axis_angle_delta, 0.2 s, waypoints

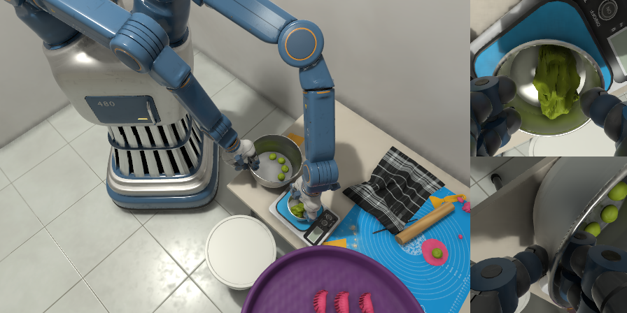R 243 360 83, 11 46 -88, -25 87 42, 0, tips 0 -10 116, 15 12 120, -15 13 120. L 387 525 94, 0 0 -100, 97 24 0, 47, tips 0 36 116, 15 -33 117, -15 -34 117. Camera 736 310 1022, -49 0 -87, 2 100 0

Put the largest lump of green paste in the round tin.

right position: -0.1 -0.1 0.0; rotation: 0.12 0.30 -0.95 0.2; thumb: 0.0 0.7 -0.4; index: 0.1 -0.7 -0.3; middle: -0.3 -0.7 -0.4
left position: 0.0 0.0 1.2; gripper: 5.2; thumb: 0.0 0.2 0.0; index: 0.0 -0.1 0.0; middle: 0.0 -0.2 0.0
